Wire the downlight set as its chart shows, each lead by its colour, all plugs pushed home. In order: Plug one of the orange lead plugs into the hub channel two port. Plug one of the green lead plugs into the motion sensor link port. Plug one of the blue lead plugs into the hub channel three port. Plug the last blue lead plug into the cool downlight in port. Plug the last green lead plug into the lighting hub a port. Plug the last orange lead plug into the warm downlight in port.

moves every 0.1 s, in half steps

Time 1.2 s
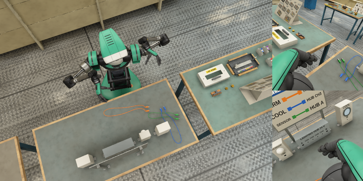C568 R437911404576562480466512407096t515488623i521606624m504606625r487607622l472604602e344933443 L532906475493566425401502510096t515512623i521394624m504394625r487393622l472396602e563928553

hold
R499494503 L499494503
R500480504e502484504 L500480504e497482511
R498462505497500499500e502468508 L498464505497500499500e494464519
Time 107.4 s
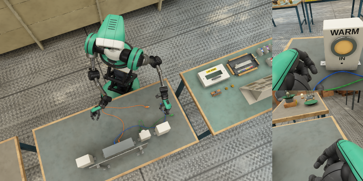C568 R406945359495570429400497503006t515532625i516562625m506544574r490540566l479539559e396940464 L557962380468585458434512574012t518472606i517434608m506457574r490460566l479461560e543944501

L504504507503538496500
L504504507503540496500
L502506508503540496500
L504506507503538496500
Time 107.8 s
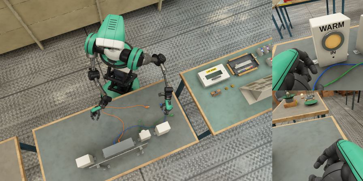C568 R406945359495570429400497503006t515532625i516562625m506544574r490540566l479539559e396940464 L558963382460586470458512590012t518472606i517434608m506457574r490460566l479461560e552935502

L505506509503538496500
L504506507503538496500
L504508507503540496500
L504508507503540496500
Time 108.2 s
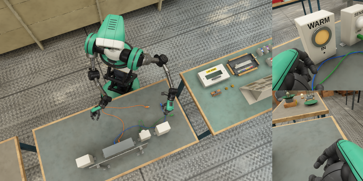C568 R406945359495570429400497503006t515532625i516562625m506544574r490540566l479539559e396940464 L558965384455588483485511598012t518472606i517434608m506457574r490460566l479461560e556932498

L504508507502538495500
L504510507503538494500
L502510508504540495500
L502510508504540495500
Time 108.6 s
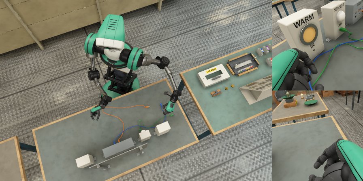C568 R406945359495570429400497503006t515532625i516562625m506544574r490540566l479539559e396940464 L559967386456590497513510599012t518472606i517434608m506457574r490460566l479461560e559931491

L504512507504538495500
L504512507504538495500
L504512507503540496500
L502514508503540496500
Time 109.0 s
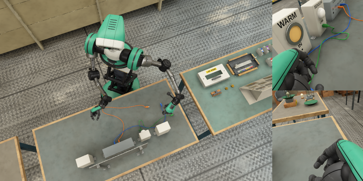C568 R406945359495570429400497503006t515532625i516562625m506544574r490540566l479539559e396940464 L559970388459591511540507591012t518472606i517434608m506457574r490460566l479461560e562928483

L502514508504538495500
L502514508505538497500
L502516508504540498500e512476453
L504516507503540496500
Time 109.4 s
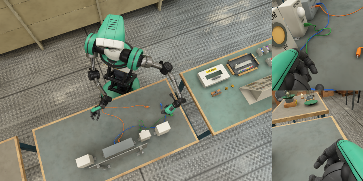C568 R406945359495570429400497503006t515532625i516562625m506544574r490540566l479539559e396940464 L560973390466591523564505576012t518472606i517434608m506457574r490460566l479461560e564925473

L504516507503538496500
L502518508505538497500
L500518509505540497500e505472450
L502518508504540498500e503472449
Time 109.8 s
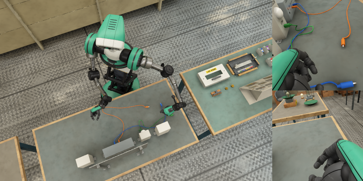C568 R406945359495570429400497503006t515532625i516562625m506544574r490540566l479539559e396940464 L561977392476591534583501555012t518472606i517434608m506457574r490460566l479461560e565920463

L502520508504540498500e496478450
L504518507504536498500
L502510504501522497500
L501504502
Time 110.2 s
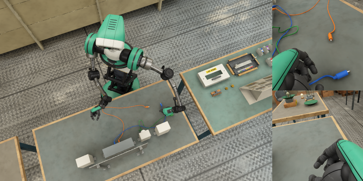C568 R406945359495570429400497503006t515532625i516562625m506544574r490540566l479539559e396940464 L561980393484591539593500537012t518472606i517434608m506457574r490460566l479461560e564917455

L499500503500502500500
hold
hold
L477510533500494500500e506522554
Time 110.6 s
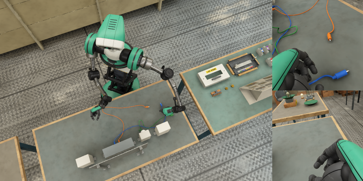C568 R406945359495570429400497503006t515532625i516562625m506544574r490540566l479539559e396940464 L561980394484591539593500537012t518472606i517434608m506457574r490460566l479461560e564917455

L459518564500490500500
L468524564500492500500
L483522536
L493518513
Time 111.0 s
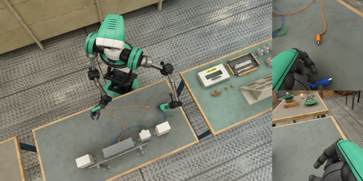C568 R406945360495570429400497503006t515532625i516562625m506544574r490540566l479539559e396940464 L555985404483591538591500541012t518472606i517434608m506457574r490460566l479461560e565922469

hold
hold
hold
hold
